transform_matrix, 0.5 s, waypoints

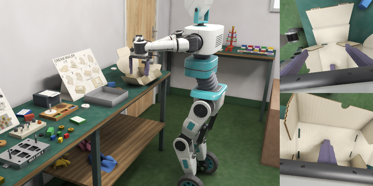R 489 0 16, 0 26 -96, -4 96 26, 0. L 474 124 92, -2 0 -100, 100 3 -2, 127. Base. Camera -543 1942 696, 46 -82 -34, -87 -49 1
right matrix: -0.999 -0.040 -0.001 0.489 -0.039 0.964 0.263 0.000 -0.009 0.262 -0.965 0.016; gripper: 0.000
left matrix: -0.030 0.999 -0.023 0.474 1.000 0.030 0.000 0.124 0.001 -0.023 -1.000 0.092; gripper: 0.127
base: 0.000 0.000 0.000

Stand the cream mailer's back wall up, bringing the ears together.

right matrix: -0.999 -0.035 -0.015 0.489 -0.038 0.966 0.255 -0.001 0.006 0.255 -0.967 0.008
left matrix: -0.025 0.996 -0.083 0.490 1.000 0.025 0.001 0.125 0.003 -0.083 -0.997 0.075; gripper: 0.101
